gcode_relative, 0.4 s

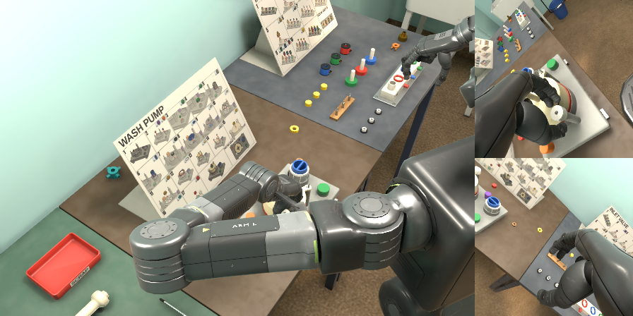R 420 -249 1143, 0 0 -100, 76 65 0, 62, tips 15 9 124, 24 85 126, 6 85 125, -10 40 66, -22 39 60. L 305 192 948, 0 1 -100, -45 89 0, 34, tips 15 -23 125, 23 -71 125, 6 -71 125, -10 -40 66, -22 -40 60. Base. Camera -332 608 1927, 63 -28 -72, -41 -91 1

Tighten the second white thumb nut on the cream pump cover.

T1 G91 G1 X-0.3 Y-0.2 Z0.1
T2 G91 G1 X-0.1 Y-0.9 Z0.5 A-0.3 B-0.1 C16.0 S22.6
T2 M100 (thumb) 0.2 -6.0 0.0
T2 M100 (index) 0.0 4.8 0.0
T2 M100 (middle) 0.0 5.2 0.3
